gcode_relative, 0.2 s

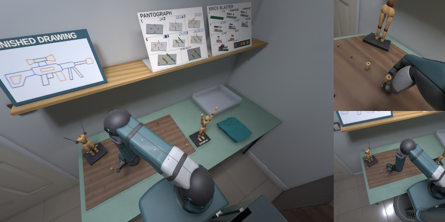R 458 264 37, -4 29 -96, 99 15 0, 6, tips 15 31 124, 16 61 126, 6 43 75. Base. Head -28 47. Camera 11 136 947, 61 -32 -73, -46 -89 0

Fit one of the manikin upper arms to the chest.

G91 G1 X0.0 Y0.0 Z0.0 A0.0 B0.0 C0.0 S0.0
M100 (thumb) 1.1 8.3 -2.8
M100 (index) 1.0 -6.1 -2.4
M100 (middle) -0.6 -0.1 -2.4
